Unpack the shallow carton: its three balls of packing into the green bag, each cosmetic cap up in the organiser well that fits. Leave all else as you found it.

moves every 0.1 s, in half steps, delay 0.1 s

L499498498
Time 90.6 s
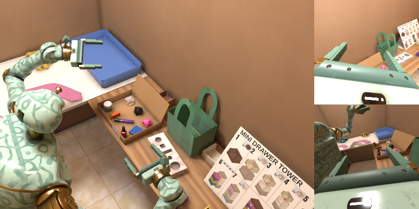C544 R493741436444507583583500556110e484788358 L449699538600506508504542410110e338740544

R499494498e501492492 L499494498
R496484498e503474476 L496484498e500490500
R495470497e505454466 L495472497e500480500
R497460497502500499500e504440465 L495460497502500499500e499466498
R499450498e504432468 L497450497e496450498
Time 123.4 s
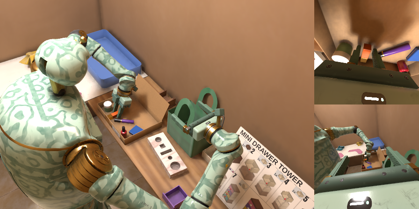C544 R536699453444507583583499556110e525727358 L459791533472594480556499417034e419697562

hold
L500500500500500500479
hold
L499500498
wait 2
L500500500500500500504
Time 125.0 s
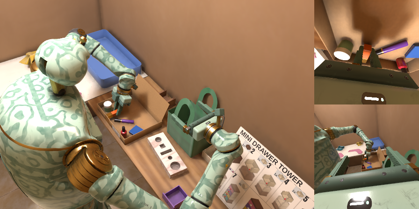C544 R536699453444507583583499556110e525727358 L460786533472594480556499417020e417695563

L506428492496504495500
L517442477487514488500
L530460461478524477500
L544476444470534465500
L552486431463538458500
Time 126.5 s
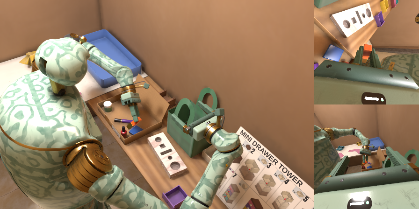C544 R536699453444507583583499556110e525727358 L490757491533558426464435433020e410704562

L547466451478486450500
L546466455479480452500
L545468461482476455500
L545472469486470456500
L543476476490464461500
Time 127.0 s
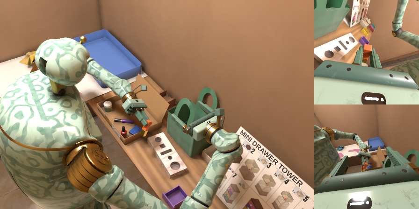C544 R536699453444507583583499556110e525727358 L502748479560524424445443439020e408720557

L542480482492460467500
L539488487496458471500
L537494494499454477500
L533502498501450483500e517548459
L530508501506450489500e520548453
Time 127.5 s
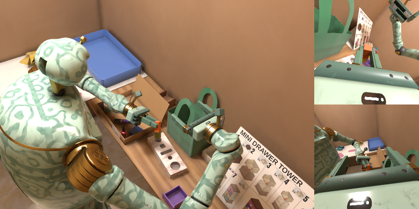C544 R536699453444507583583499556110e525727358 L513744475586500449454454424020e408736547

L525518505510450496500e521550450
L521524509513450502500
L516532510515452508500
L511536509517452514500
L505542509521454521500
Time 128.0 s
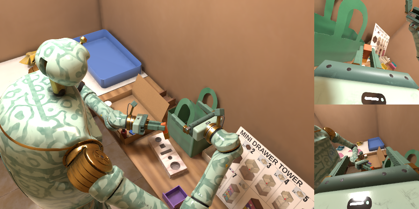C544 R536699453444507583583499556110e525727359 L520749477599500489490463408020e414749534

L499546508521458527500
L495548507522460531500
L491550505523464536500
L490550504520470535500
L489548502518476532500
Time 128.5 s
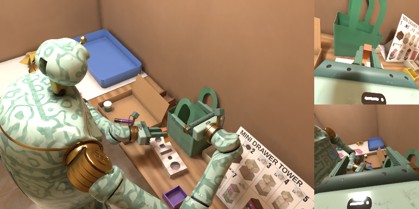C544 R536699453444507583583499556110e525727358 L520760479594522527531484406020e417759514

L490538501511484522500
L494526500505492512500
L499512498501496504500
hold
hold
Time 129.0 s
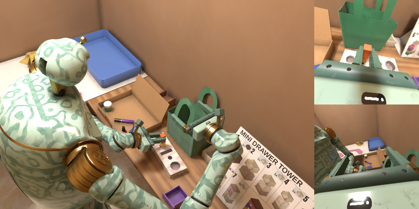C544 R536699453444507583583499556110e525727358 L519769480585534541544499410020e418762504

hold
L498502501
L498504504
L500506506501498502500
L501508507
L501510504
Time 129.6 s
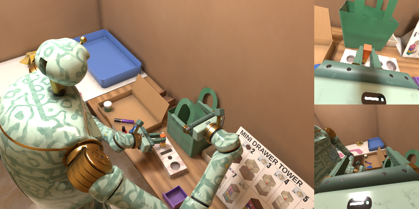C544 R536699453444507583583499556110e525727358 L519770480584535542545499410020e418762504

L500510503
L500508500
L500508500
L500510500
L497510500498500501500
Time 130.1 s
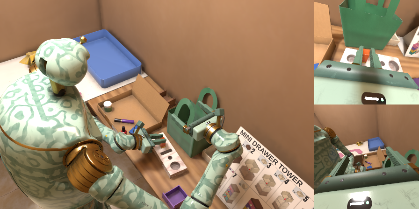C544 R536699453444507583583499556110e525727358 L519772481584535542545500411020e418762504

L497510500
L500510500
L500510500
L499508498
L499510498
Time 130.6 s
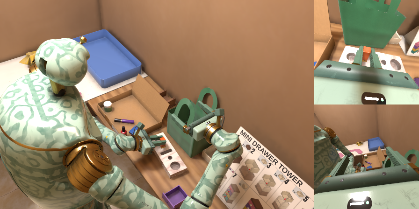C544 R536699453444507583583499556110e525727358 L519775481584535542545499411020e418762504

L500510500
L500500500500500500510
L500500500498500501508
L500498500
L499498498500500500500
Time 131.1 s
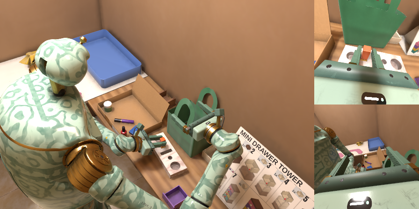C544 R536699453444507583583499556110e525727358 L519776481584535542545499411028e418762504

hold
hold
R501500489 L500490500
R503498473 L498476501498498501500
R508498448 L495458504494496502500
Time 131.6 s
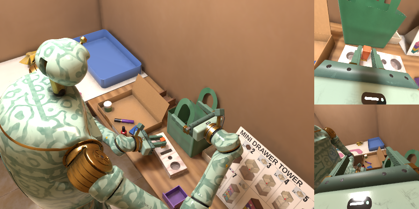C544 R536699453444507583583499556110e525727358 L519775481584535542545499411028e418762504

R511498427 L489448509490492506500
R512500410 L476450521482484510500
R516500402 L458464537478480514500
R516498399 L440484552476476515500
R514498400 L429500564476474515500
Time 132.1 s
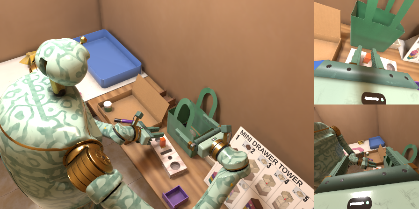C544 R539699433444507583583499556110e520724344 L514765485576546545554492416028e415764499

R514500406 L421510571476472515500
R513500417 L420512572478472514500
R510498438 L420512572478470514500
R506498461 L418512574479470516500
R501500483 L420512572479470516500
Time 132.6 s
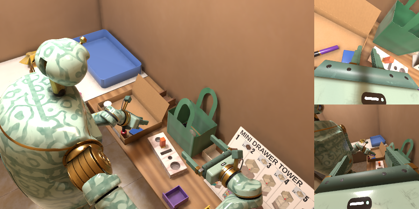C544 R543698411444507583583499556110e514717330 L494766503558565548573484433028e401765493

R500500494 L420512572482468516521
L424514571482468516500
L425516573485468516500
L427516574485466516500
L425516575485466516500
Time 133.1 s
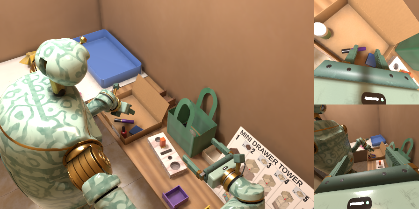C544 R543699409444507582583499556110e514716329 L474770521536580548589485458049e395765485

L421512574487466516500
L419508568489466518500
L421508558490466516500e528502492
L434510546491470513500e521502503
L455510531495478510500e511500506
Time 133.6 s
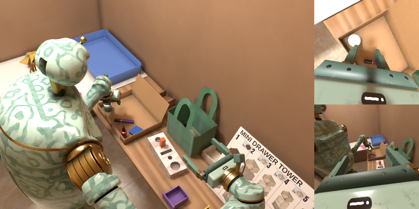C544 R543699409444507582583499556110e514716329 L454773539511589544599495487049e401765479

L476510515498486507500e505500506
L488504505e500500506
Le500500503
L498500501
hold
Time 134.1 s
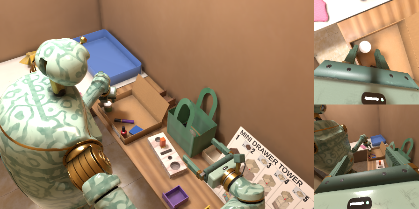C544 R543699409444507582583499556110e514716329 L448775543501590543600499498049e402765480

L500502500
L497514503498500501500
L494528505
L494540508
L495544510
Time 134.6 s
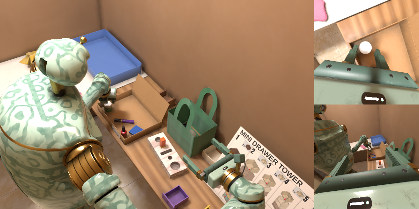C544 R543699409444507582583499556110e514716329 L447778544501591542600500498049e399765482

L497538508
L498526507
hold
hold
L500500500
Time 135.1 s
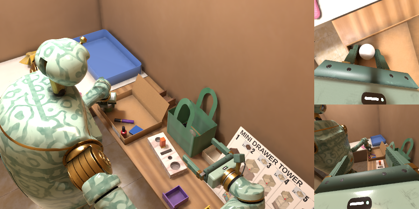C544 R543699409444507582583499556110e514716329 L447786546501591542600500498049e391764486

L500500500499500498485
hold
hold
hold
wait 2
L500490500500500500504
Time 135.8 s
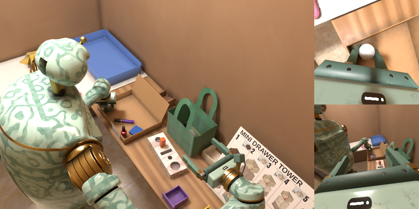C544 R543699409444507582583499556110e514716329 L447786546501591542600499498041e391764486

L503478497
L515464490499506498500
L531456481498512494500
L556458467494520490500
L579464453490528485500
